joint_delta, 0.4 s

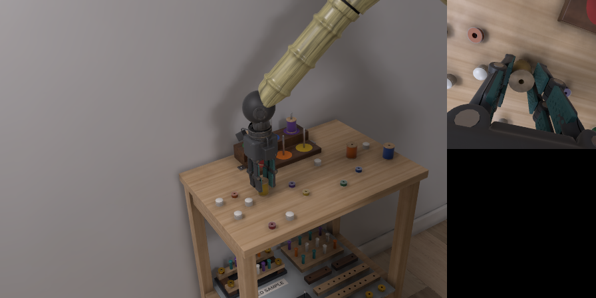R joints 125 -12 31 89 -29 -42 64, 731 158 44, 0 0 -100, -23 -97 0, 31. Torso joints 622. Base. Camera -37 897 776, 68 -54 -50, -66 -75 -8

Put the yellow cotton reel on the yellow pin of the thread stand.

R527535500521499485479494 B500500500
